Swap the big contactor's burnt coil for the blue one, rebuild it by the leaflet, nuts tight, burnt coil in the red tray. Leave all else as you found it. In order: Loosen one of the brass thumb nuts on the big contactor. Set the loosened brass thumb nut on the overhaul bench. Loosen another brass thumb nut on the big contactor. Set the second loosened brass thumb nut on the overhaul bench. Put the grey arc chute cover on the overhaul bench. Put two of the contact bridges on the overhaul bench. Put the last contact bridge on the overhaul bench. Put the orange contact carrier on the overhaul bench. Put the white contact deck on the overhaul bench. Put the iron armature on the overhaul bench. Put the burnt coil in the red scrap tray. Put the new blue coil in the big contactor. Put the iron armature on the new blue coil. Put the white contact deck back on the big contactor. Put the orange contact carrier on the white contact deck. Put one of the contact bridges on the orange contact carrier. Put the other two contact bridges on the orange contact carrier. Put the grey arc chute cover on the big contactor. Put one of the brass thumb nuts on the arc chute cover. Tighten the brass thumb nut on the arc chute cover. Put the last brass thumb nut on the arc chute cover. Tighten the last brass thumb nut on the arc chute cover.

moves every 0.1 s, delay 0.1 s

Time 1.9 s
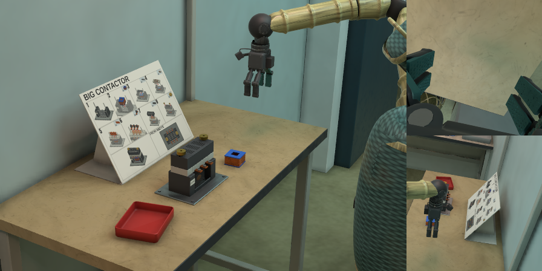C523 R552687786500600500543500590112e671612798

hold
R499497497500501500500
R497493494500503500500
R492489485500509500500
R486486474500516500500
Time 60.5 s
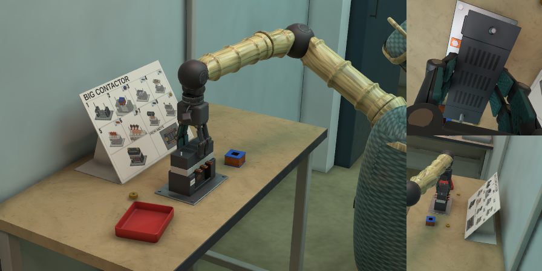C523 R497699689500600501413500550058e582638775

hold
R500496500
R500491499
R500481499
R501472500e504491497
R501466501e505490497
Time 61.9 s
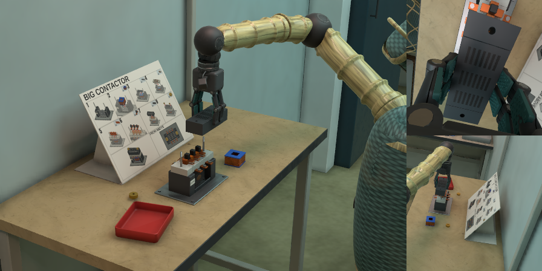C523 R510678707500600500413500550058e599632786

R529513542499500499500e537514532
R529515541e537516531
R528518540e538517529
R528519540e537518526
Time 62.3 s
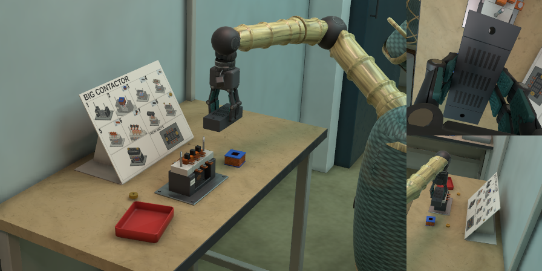C523 R522684725500600499413501550058e615638801

R528520539e538520525
R527523538e537521523
R526525537e537522521
R525528535e536523519
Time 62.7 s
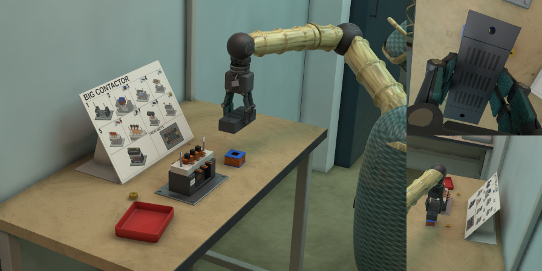C523 R534693742500600499413501550058e632647812

R524531533e535524517
R520533529e530523514
R515535522e523522511
R510533513
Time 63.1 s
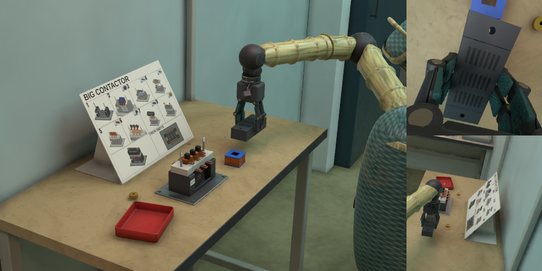C523 R545709758500600499413501550058e649659821

R504526505
R501518500
R500514499
R500509499
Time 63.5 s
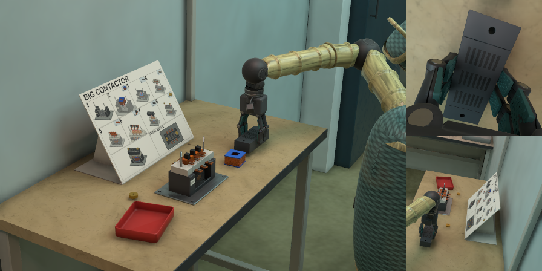C523 R547720760501600500413501549058e650663822

hold
hold
hold
hold
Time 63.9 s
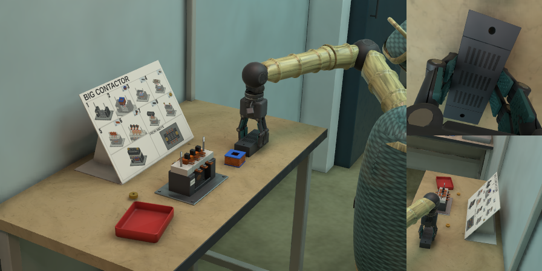C523 R547721760501600500413501549058e650663822

R500501500499500500516
hold
hold
hold
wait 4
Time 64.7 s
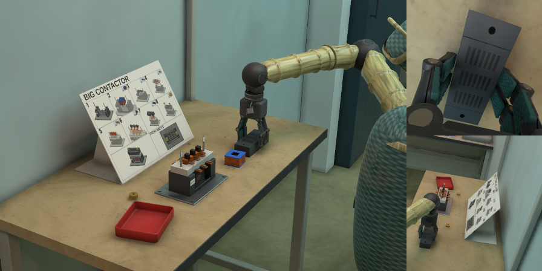C523 R547722761501600500413501549074e650663822

R500496499
R500490499
R499484498
R497480495e496494498
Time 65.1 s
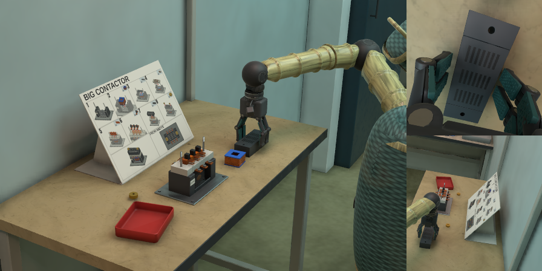C523 R547719761501600499413501549074e650661822

R491478486e485491495
R482479475e472484490
R475479465e463480486
R472480459e458480483
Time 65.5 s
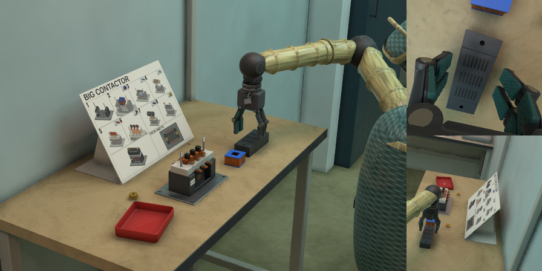C523 R541710753501600499413501549074e640655818

R471481457500500500460e456480480
R470483457500500501460e457480478
R470484456500500501461e457482476
R470484456e457483474
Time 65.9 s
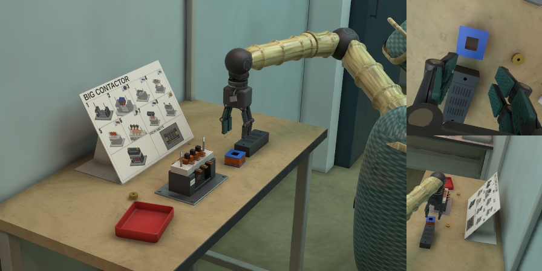C523 R529702735501600500413501550035e621647808

R470485456e457484471
R469486455e459485470
R470487455e460487468
R470488456e462489467
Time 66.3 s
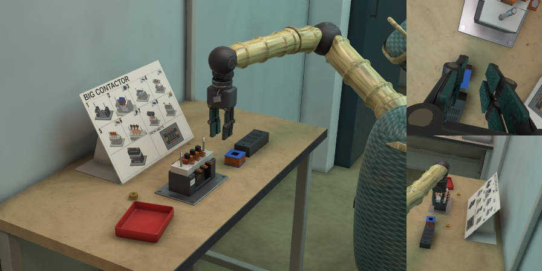C523 R517696718501600500413501549030e607641798

R469489456e462490465
R469490456e463491463
R471493458e466493464
R474496462e471496467
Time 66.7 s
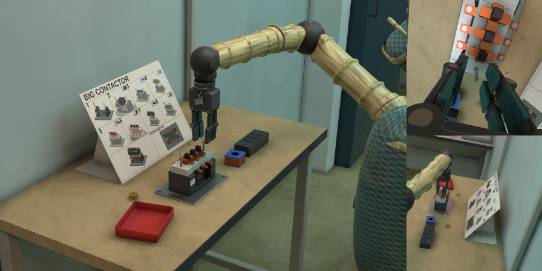C523 R503691696501600500413501550030e586636778

R481503472e478500476
R490513484e486505488
R496518494e493507498
R499517499e497508502
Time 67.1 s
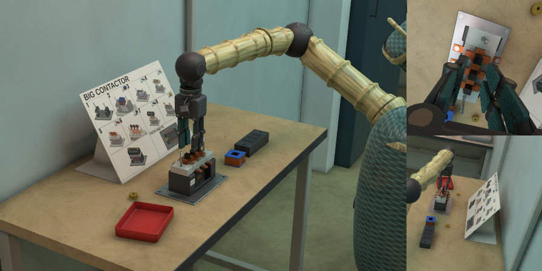C523 R496693686501600500413501550030e580637772

R500512500
hold
hold
hold
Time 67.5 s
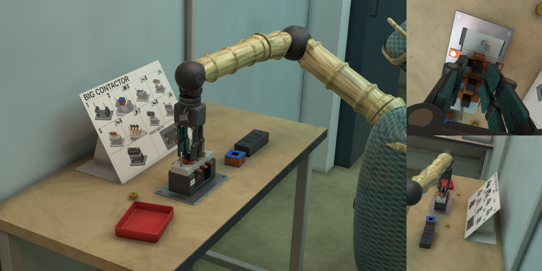C523 R495698685500600499413500549030e579639772

R500500500500500500470
hold
hold
hold
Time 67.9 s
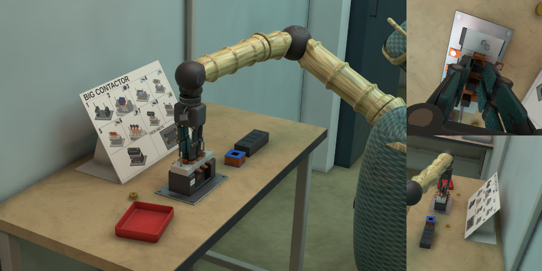C523 R495698685500600499413500549013e579639772

hold
hold
R500496500
R500490500
R504486498
